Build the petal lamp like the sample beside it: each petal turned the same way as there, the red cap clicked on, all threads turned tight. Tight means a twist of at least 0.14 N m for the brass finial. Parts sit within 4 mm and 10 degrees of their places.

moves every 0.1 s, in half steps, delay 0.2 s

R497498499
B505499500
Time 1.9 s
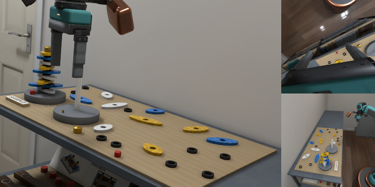C513 R466541463500600500446500584110

B518497500
R499498503 B534494500
B547491500
B551490500
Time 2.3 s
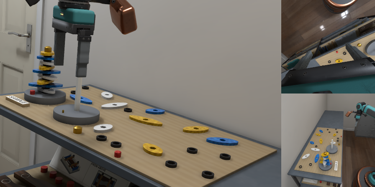C513 R472541466500600500446500584110

B547491500
B536493500
B520496500
hold
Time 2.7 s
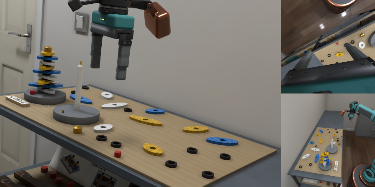C513 R490542473500600500446500584110

hold
hold
hold
hold
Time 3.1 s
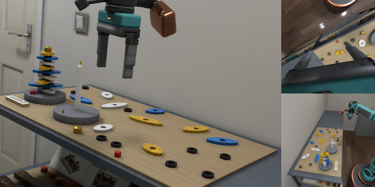C513 R491541473500600500446500584110

hold
hold
R500518512502502496460
R504542521503504493460
R507572536505508490460
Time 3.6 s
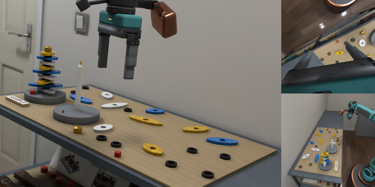C513 R492541473500600500446500584110

R509588544507510488460
R511600550509512485466
R512602552509512485500
R512602552509512485500
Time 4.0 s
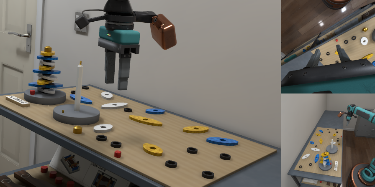C513 R494554480506600503450500587033

R513600551509510485500
R513602551508510483500
R512598549506510484500
R510582541506510487500
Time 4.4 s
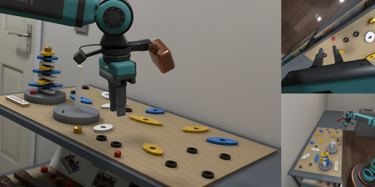C513 R497573489515599508456500590030

R506562532505508490500
R504534517
R498514508
hold
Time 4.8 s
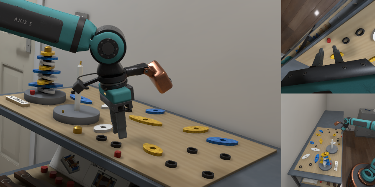C513 R499587496523597510462500592030

R498498501
hold
hold
hold
R496496500
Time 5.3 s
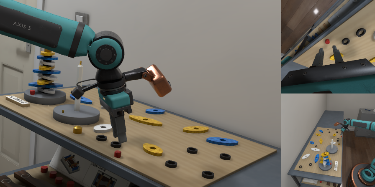C513 R499588496523597510462500592030

R494496499
hold
R497496499
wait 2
R497528499
R498556501
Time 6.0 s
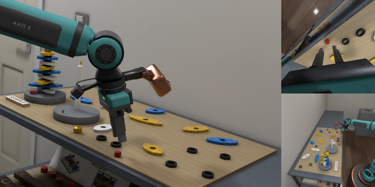C513 R499588496523597510462500592030

R498570501
R498558501
R497532499
R497510499
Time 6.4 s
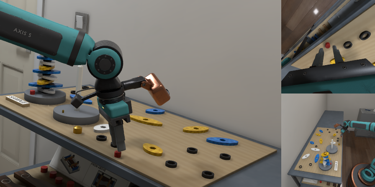C513 R499597496523597510462500592030

hold
hold
R500498500500500500478
hold
hold
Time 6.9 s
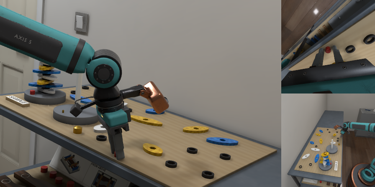C513 R499600496523597510462500592030

hold
R494484502
R489460505
R469440518501504497500
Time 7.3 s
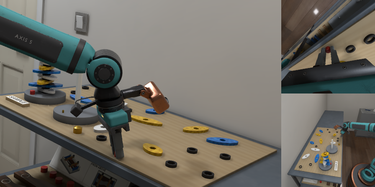C513 R499599496523597510462500592016

R439436534501508497500
R412444552499512498500
R398452560500514500500
R394460565501516502500
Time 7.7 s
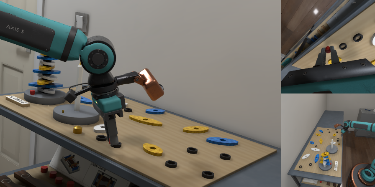C513 R490589501525596509466500594016

R396462567501516502500
R400466574501516502500
R408474583501516502500
R420482594501516502500
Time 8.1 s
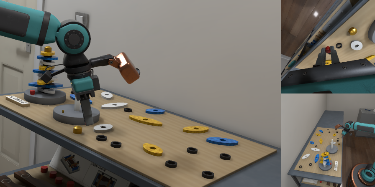C513 R475583512525597506474501597016

R432490605500516500500
R442496613502516499500
R452502618502516499500
R459506621503516501500
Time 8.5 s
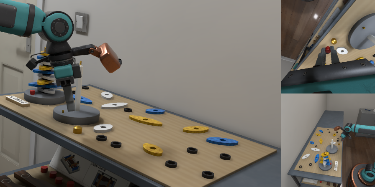C513 R460581531526596503485501599016

R463510624501516502500
R466518607501514502500
R475530580501510502500
R485530547501506502500
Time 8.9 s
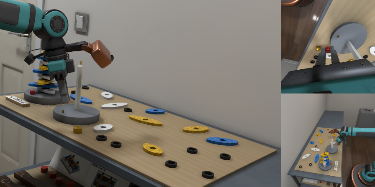C513 R453583552526596500495501600016

R492520521
hold
hold
hold
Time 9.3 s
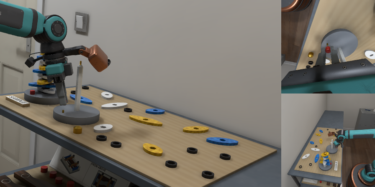C513 R451587558526597500498501600016

hold
hold
R501498497
R501500497
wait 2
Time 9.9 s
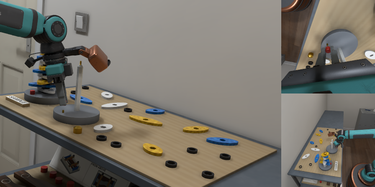C513 R452587558526597500498500600016

hold
R499508498
R499520498
R499522498
R499516498
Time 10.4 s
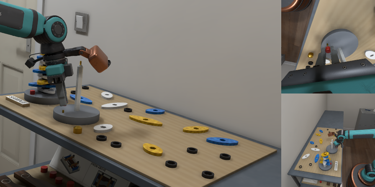C513 R452588558526597500498500600016

R499508498
R499508498
hold
hold
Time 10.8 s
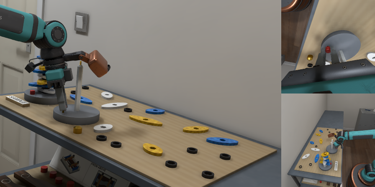C513 R452591558526597500498500600016

hold
R499502498
R499506498502500499512
hold
hold
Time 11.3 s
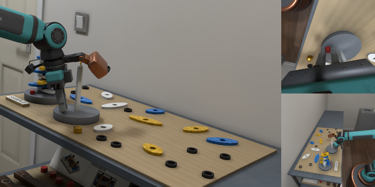C513 R452592558526597500498500600016

hold
R499496498
R499482498
R499468498
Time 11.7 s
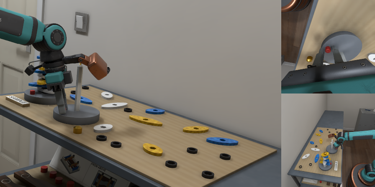C513 R452593558526597501498500600028

R504468500
R512480500
R512492500
hold
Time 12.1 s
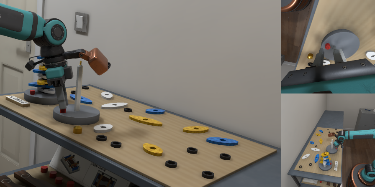C513 R452589557526597501498500600028

hold
R499498498500500500472
hold
hold
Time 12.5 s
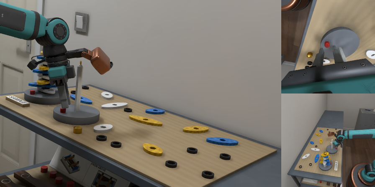C513 R453588558526597501498500600022

hold
hold
R499504498
R499512498
R499520498
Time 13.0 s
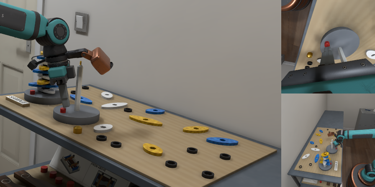C513 R454588558526597501498500600000

R497524499
R499532498
R499538498
R498540497
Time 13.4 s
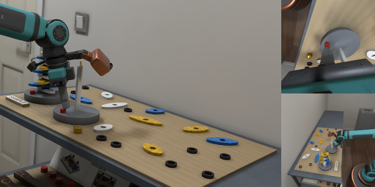C513 R454590558526596501498500600000

hold
hold
R499512498
R494484499498500504540
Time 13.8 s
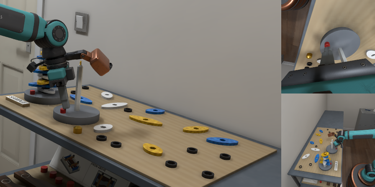C513 R454590558527596502498499600000

R481460496497500502540
R468440487500498500540
R485440458501494494519
R517454427501488490500
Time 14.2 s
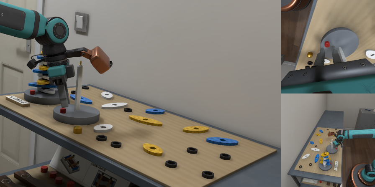C513 R452586557526597500498500600034

R553472402501484487500
R572488394500480486500
R580496392502480485500
R583500392502480485500
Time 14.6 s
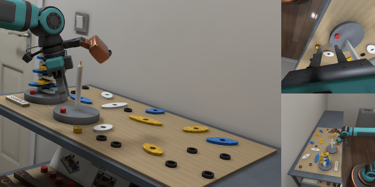C513 R456579545531595504490499600042

R586498393502480485500
R588498396501480483500
R594502402503480482500
R600504408504482483500
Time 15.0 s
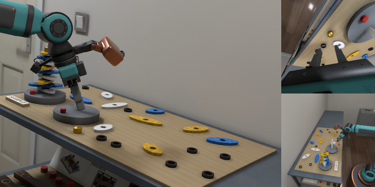C513 R472579524539591510476499597042

R609508418504482483500
R616512428505480485500
R619516438505480485500
R624516445505480485500
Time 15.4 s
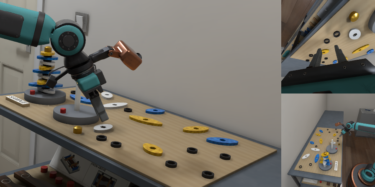C513 R491581510546587518465500594042

R624518449505482485500
R625516451506482484500
R622516450507482486500
R619514452507482486500
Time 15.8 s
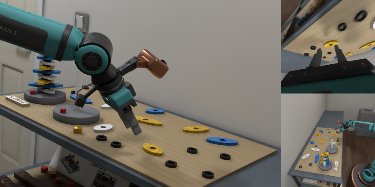C513 R510583501550583525455500589042

R602514459507484488500
R579510468505488490500
R548504481
hold
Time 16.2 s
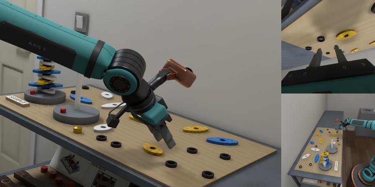C513 R532587492553577535445500583042

hold
hold
hold
hold
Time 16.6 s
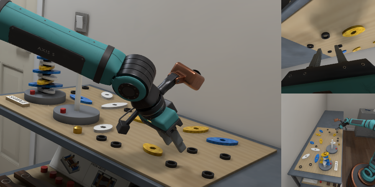C513 R534587491553577536444500583042

hold
R496496500
R496496500500498500500
hold
R497496502
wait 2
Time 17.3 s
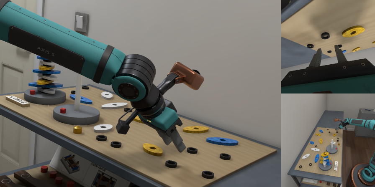C513 R534587491553577536443500582042

R497528499
R499556498
R499570498
R499560498
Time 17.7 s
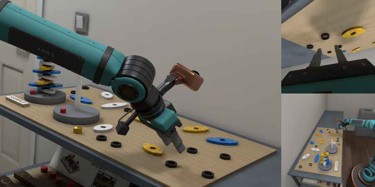C513 R534591492553576536444500583042

hold
R497510499
hold
hold
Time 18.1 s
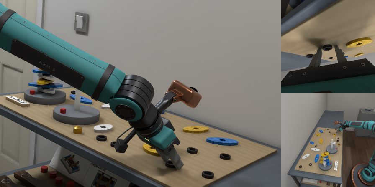C513 R534599491553576537443500582042

R498498501500500500476
hold
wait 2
R496484505
R489458509
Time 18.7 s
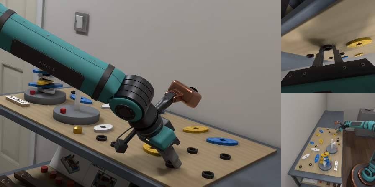C513 R534599491553576537444500583028

R474432526500496500500
R450422551500490500500
R429426574500484500500
R418430588500482500500
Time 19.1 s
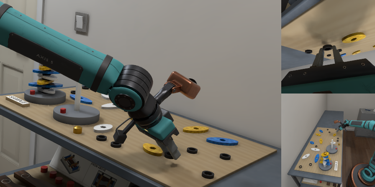C513 R532592494553577537443500582028

R413434591500482500500
R413438591500482500500
R413438591500482500500
R413438591501482502500
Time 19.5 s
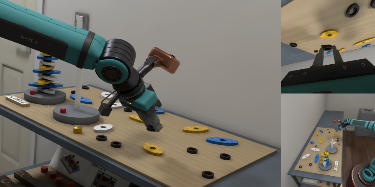C513 R519580509549577542435501576028

R413438591501480502500
R413438591503480501500
R413438591502480499500
R413438591502482499500
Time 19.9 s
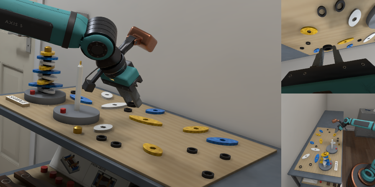C513 R502568527543577547426500567028

R412438589500482500500
R412438589501482502500
R412438589501480502500
R413440591503478501500
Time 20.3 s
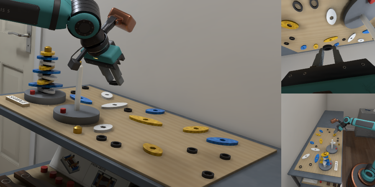C513 R487558543538577551419501559028

R415442590503474501500
R416450587503466501500
R426462574501460502500
R441478557501456502500
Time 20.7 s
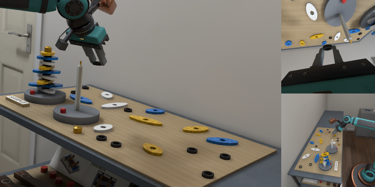C513 R472548559530577557411501546028

R457492540501454502500
R466502529501452502500
R474510522501454502500
R477520520501458502500
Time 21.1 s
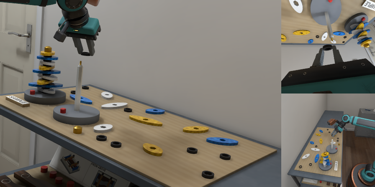C513 R464546567516577562403500524028

R483534514500468500500
R488544508500480500500
R494540502
R499524498
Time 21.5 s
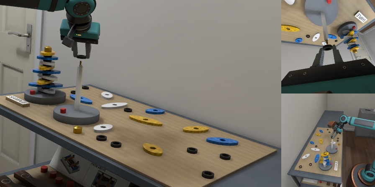C513 R460551570500577564400500499028

hold
R499500498
hold
hold
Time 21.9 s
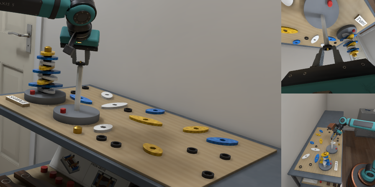C513 R460554570499577564400500498028

hold
hold
R498498497
hold
hold
R499498498
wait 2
R499502498
R501504497
R499506498
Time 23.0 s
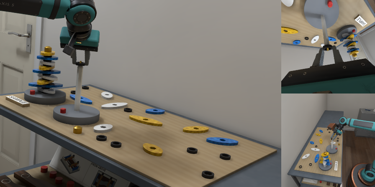C513 R460554570499577564400500498028

R499506498
hold
hold
hold
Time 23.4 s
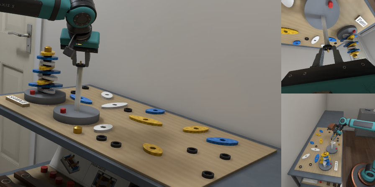C513 R460556570499577564400500498028

R497528499
R497558499
R497590499
R499602498
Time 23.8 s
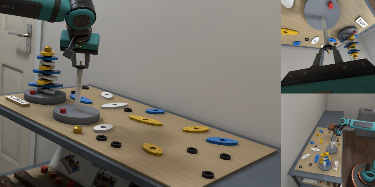C513 R460558570499577564400500498028

R499608498
R499608498
R499602498
R498588497
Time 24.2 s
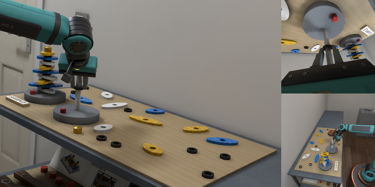C513 R460579570499577564400500498028

R499558498
R497530499500500500514
hold
hold
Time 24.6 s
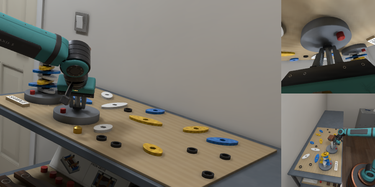C513 R461591570499577564400500498028

R499498498
R499492498500500500516
R499468498
R499436498
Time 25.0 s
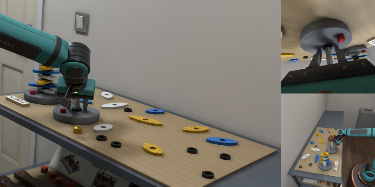C513 R460592570499577564400500498053

R499400498
R499374498
R497362499
R498360501
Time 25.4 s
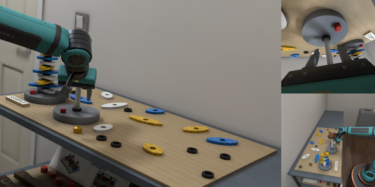C513 R461577570499577564400500498058

R500362507500498500500
R502372522500494500500
R511412557500490500500
R517464594502486499500
